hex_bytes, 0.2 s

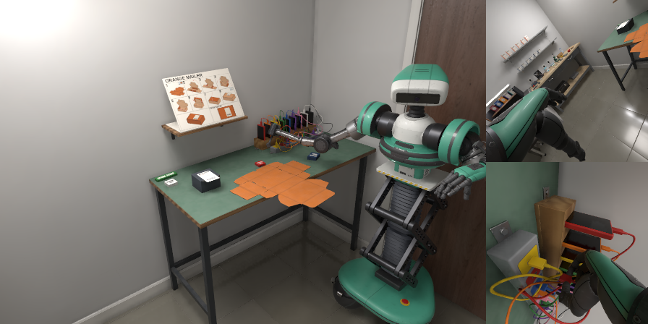R 228 815 2184, 72 46 52, -59 0 81, 3, tips 18 34 106, 18 60 108, 7 45 63, -10 43 56, -22 42 51. L 701 635 1043, -27 96 -4, 95 27 14, 96, tips 15 12 123, 21 -106 124, 4 -106 125, -13 -107 122, -28 -104 102. Base. Camera 1763, -2 42 91, 100 4 0

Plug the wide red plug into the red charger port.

87180E839800800800FFF800800800800800800800800800800800800800800800800800800800800800000800800800800800800800800800800800800800800800800800800
